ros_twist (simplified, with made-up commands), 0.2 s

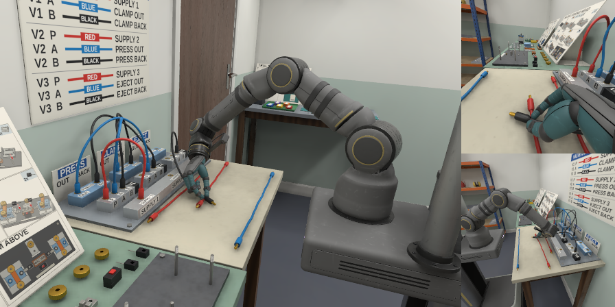R 449 25 14, -57 30 -76, 43 90 3, 0, tips 13 31 103, 14 49 104, 5 37 61. Base. Camera 173 791 402, 25 -92 -31, -96 -29 7

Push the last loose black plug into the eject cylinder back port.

twist: {linear: {x: -0.005, y: 0.003, z: -0.003}, angular: {x: 0.00, y: 0.00, z: 0.00}}
gripper: {position: 0.000}
thumb: {thumb_x: 0.000, thumb_y: 0.007, thumb_z: 0.001}
index: {index_x: 0.001, index_y: -0.005, index_z: 0.003}
middle: {middle_x: 0.000, middle_y: 0.000, middle_z: 0.000}
cmd_vel: {linear: {x: 0.000, y: 0.000}, angular: {z: 0.00}}
